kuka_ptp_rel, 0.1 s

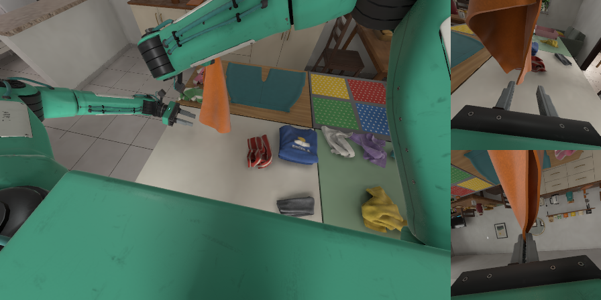R joints 122 -16 -112 88 55 -96 -62, 617 166 1279, 93 -25 -26, 26 97 0, 3. L joints 85 58 -123 84 4 57 56, 582 279 963, 6 -95 -30, -100 -6 0, 42. Torso joints 725. Base. Head 12 58. Camera 123 18 1501, 51 11 -85, 21 -98 0

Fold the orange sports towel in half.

R: GRIP(0.0)
